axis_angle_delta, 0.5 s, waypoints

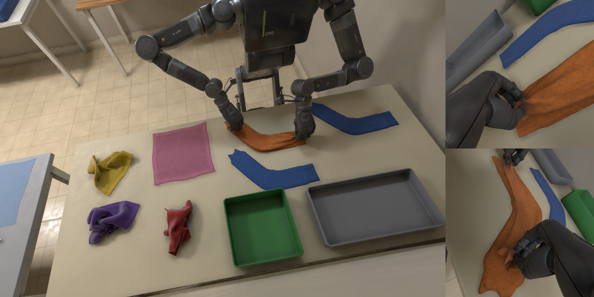R 293 -239 23, 0 0 -100, 80 60 0, 0, tips 16 46 121, 20 60 125, 4 56 124, -12 53 122, -27 55 109. L 412 27 23, 0 0 -100, -100 -1 0, 0, tips 17 -47 121, 22 -60 126, 4 -56 124, -12 -53 122, -27 -54 109. Base. Camera 920 -311 910, -50 -1 -87, 15 98 -10

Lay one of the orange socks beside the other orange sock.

right position: -0.6 -0.5 -0.2; rotation: -0.89 0.46 -0.03 0.2; gripper: 1.4; thumb: -0.1 -1.5 0.3; index: 0.1 0.3 0.0; middle: 0.1 0.7 0.2; ring: 0.0 1.1 0.0; little: 0.1 0.8 0.0
left position: 0.2 0.0 -0.2; rotation: -0.14 -0.21 -0.97 0.5; gripper: 1.4; thumb: -0.2 1.6 0.4; index: -0.1 -0.3 0.0; middle: 0.0 -0.7 0.1; ring: 0.0 -0.8 0.0; little: 0.0 -0.8 0.0
base: 0.0 0.1 0.0
